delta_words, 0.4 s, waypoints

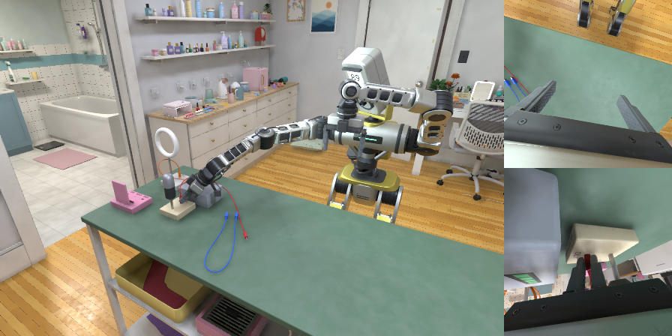R -300 635 1080, -70 71 2, -3 0 -100, 11. L 310 387 980, 0 100 0, 86 0 -51, 110. Base. Camera 1485, -1 42 91, 100 2 0

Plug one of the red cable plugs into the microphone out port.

R down 6 tipright 1 close 11 L left 2 down 1 near 1 tipaway 0 B500500500
